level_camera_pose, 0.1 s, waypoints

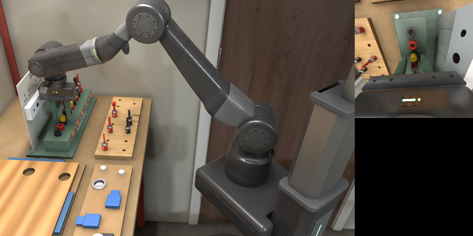R -369 667 966, 0 100 0, -100 0 1, 36. Camera 1615, 3 56 83, 100 -5 0
R408667491500600500400500501036

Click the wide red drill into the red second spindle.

R408665491500600500400500502036
